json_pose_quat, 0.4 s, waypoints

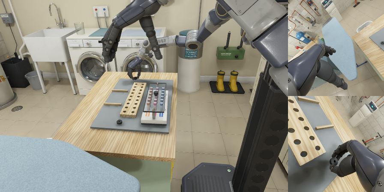R 592 -406 49, 0 0 -100, 87 50 0, 20, tips 16 28 124, 23 63 125, 6 63 126, -10 40 62, -21 39 55. L 420 361 471, 0 0 -100, -100 0 0, 96, tips 15 12 123, 21 -106 124, 4 -106 125, -13 -107 122, -28 -104 102. Base. Camera 321 816 627, 15 -85 -50, -99 -15 -5
{"right": {"position": [0.592, -0.406, 0.049], "rotation": [0.000, -0.502, -0.865, 0.000], "gripper": 0.020, "thumb": [0.016, 0.028, 0.124], "index": [0.023, 0.063, 0.125], "middle": [0.006, 0.063, 0.126], "ring": [-0.010, 0.040, 0.062], "little": [-0.021, 0.039, 0.055]}, "left": {"position": [0.420, 0.361, 0.471], "rotation": [0.002, 0.707, -0.707, -0.001], "gripper": 0.096, "thumb": [0.015, 0.012, 0.123], "index": [0.021, -0.106, 0.124], "middle": [0.004, -0.106, 0.125], "ring": [-0.013, -0.107, 0.122], "little": [-0.028, -0.104, 0.102]}, "base": [0.000, 0.000, 0.000]}

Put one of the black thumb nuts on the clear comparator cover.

{"right": {"position": [0.570, -0.383, 0.128], "rotation": [0.001, -0.379, -0.925, 0.001], "gripper": 0.005, "thumb": [0.016, 0.049, 0.118], "index": [0.023, 0.054, 0.122], "middle": [0.006, 0.052, 0.121], "ring": [-0.010, 0.041, 0.057], "little": [-0.021, 0.040, 0.053]}, "left": {"rotation": [0.001, 0.707, -0.707, 0.000]}}
